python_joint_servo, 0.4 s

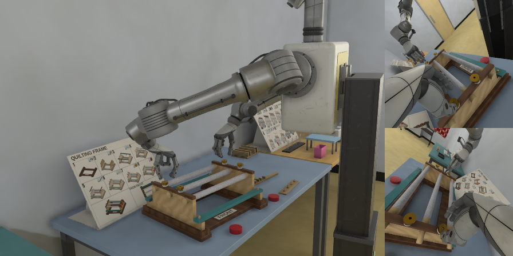R joints 28 74 -58 121 66 -35 -6, 509 -297 213, -1 -1 -100, 53 84 -1, 34, tips 14 26 134, 26 76 135, 7 76 135, -11 44 71. L joints 62 34 -69 79 107 -69 -77, 609 67 209, 0 0 -100, 53 85 0, 34, tips 14 -25 134, 26 -76 136, 7 -76 135, -11 -43 71. Torso joints 931. Base. Camera -211 1291 739, 48 -85 -22, -87 -49 -3
right.servo_j([0.489, 1.289, -1.012, 2.106, 1.150, -0.610, -0.103])
right.gripper.move(0.034)
right.move_thumb(0.014, 0.026, 0.134)
right.move_index(0.026, 0.076, 0.135)
right.move_middle(0.007, 0.076, 0.135)
right.move_ring(-0.011, 0.044, 0.071)
left.servo_j([1.075, 0.601, -1.206, 1.381, 1.868, -1.199, -1.339])
left.gripper.move(0.034)
left.move_thumb(0.014, -0.025, 0.134)
left.move_index(0.026, -0.076, 0.136)
left.move_middle(0.007, -0.076, 0.135)
left.move_ring(-0.011, -0.043, 0.071)
torso.move(0.931)
base.move(0.000, 0.000, 0.000)

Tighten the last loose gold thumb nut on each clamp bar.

right.servo_j([0.357, 1.357, -0.971, 2.294, 0.949, -0.618, 0.075])
right.move_thumb(0.015, 0.026, 0.134)
right.move_ring(-0.011, 0.044, 0.072)
left.servo_j([1.032, 0.757, -1.241, 1.696, 1.830, -1.109, -1.191])
left.move_thumb(0.014, -0.026, 0.134)
left.move_index(0.026, -0.077, 0.136)
left.move_ring(-0.011, -0.044, 0.071)
torso.move(0.930)
